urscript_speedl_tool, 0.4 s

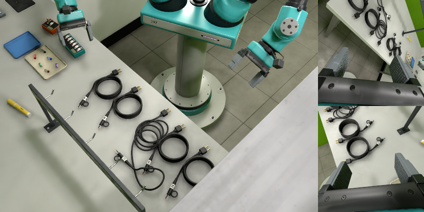R -316 889 881, 26 61 -75, -91 -11 -41, 94. L 276 856 687, -65 61 -46, -76 -56 33, 89. Camera 1067, -1 84 55, 100 1 0

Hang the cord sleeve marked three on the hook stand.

speedl(in_tool([0.000, 0.000, 0.000, 0.00, 0.00, 0.00]), a=5) # right
rq_move(0) # right
speedl(in_tool([0.027, 0.044, 0.124, -0.22, -0.19, 0.33]), a=5) # left
rq_move(158) # left
